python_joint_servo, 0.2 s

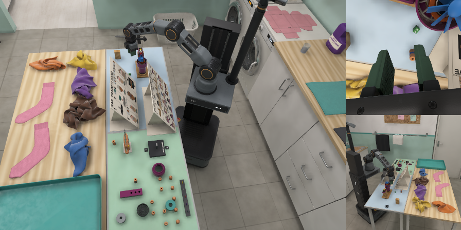R joints 100 50 67 0 62 -60, -44 -573 187, -1 -1 -100, 64 77 -1, 30. Torso joints 558. Base. Camera 1162 9 1347, -56 -10 -83, -28 96 7
arm.servo_j([1.748, 0.875, 1.165, -0.007, 1.089, -1.054])
arm.gripper.move(0.030)
torso.move(0.558)
base.move(0.000, 0.000, 0.000)

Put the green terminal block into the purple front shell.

arm.servo_j([1.726, 0.931, 1.158, -0.003, 1.045, -1.324])
